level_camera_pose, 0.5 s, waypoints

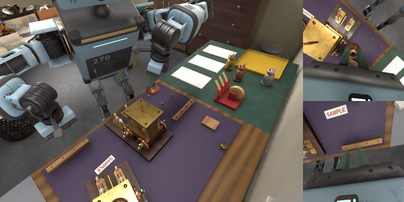R -325 516 336, 1 100 1, -65 2 -76, 26. L -13 414 531, -25 96 8, 28 -1 96, 22. Base. Camera 1399, -2 70 71, 100 3 0
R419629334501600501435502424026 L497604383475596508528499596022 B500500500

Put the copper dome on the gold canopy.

L488584356474596505520500598000
